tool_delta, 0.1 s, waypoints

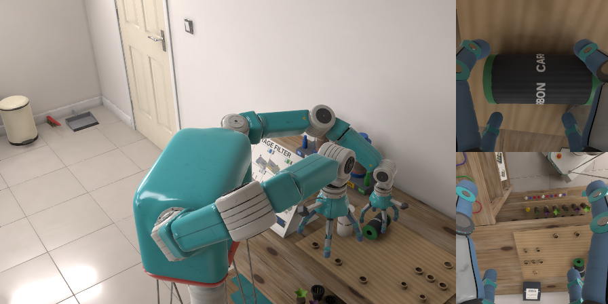R 214 823 954, 0 100 0, 25 0 97, 126, tips 0 -73 123, 72 0 123, 0 72 123, -72 0 123. L 504 1198 1457, 1 100 2, 2 2 -100, 107, tips 0 60 123, 60 0 123, 0 -60 123, -61 0 123. Base. Camera 1259, -2 52 86, 100 5 0

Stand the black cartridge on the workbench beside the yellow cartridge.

R501500500500500500500 L499500522500500500477t500487500i488500500m500511500r512500500 B500500500
